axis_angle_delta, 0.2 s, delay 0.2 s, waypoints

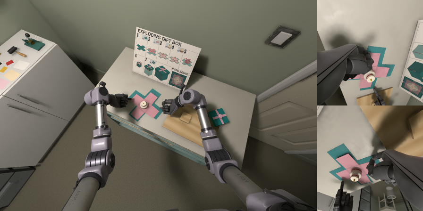R 509 -62 84, 30 93 -23, -23 -17 -96, 0, tips 32 78 95, 26 110 121, 5 40 64, -11 37 59, -27 37 55. L 590 102 79, 6 -97 -22, -15 -23 96, 0, tips 33 -78 94, 26 -110 121, 5 -40 64, -11 -37 59, -27 -36 54. Base. Head -10 68. Camera 216 -10 804, 37 -7 -93, -17 -98 0

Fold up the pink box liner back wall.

right position: -2.4 1.1 -0.3; rotation: 0.26 0.85 -0.47 5.3; thumb: 0.0 0.0 0.1; index: 0.0 -0.1 0.0; middle: 0.0 0.0 0.0; ring: 0.0 0.0 0.0; little: 0.0 0.0 0.0
left position: 2.6 -1.3 -0.3; rotation: 0.19 -0.76 -0.62 6.2; thumb: 0.1 -0.1 0.0; index: 0.0 0.1 0.1; middle: 0.0 0.0 0.0; ring: 0.0 0.0 0.0; little: 0.0 0.0 0.1
base: 0.0 0.0 0.0
